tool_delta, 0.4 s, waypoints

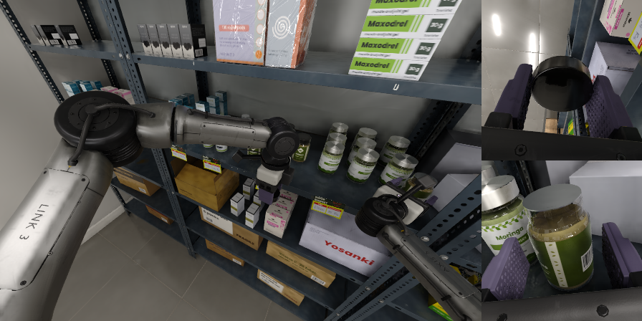R 487 379 352, 88 1 47, 47 0 -88, 72. L 85 373 352, 0 100 0, 54 0 84, 54. Base. Head 32 37. Camera 1658, 0 60 80, 100 0 0

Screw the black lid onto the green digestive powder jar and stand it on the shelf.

R499499524500500501472 L500500500500500500484 B500500500
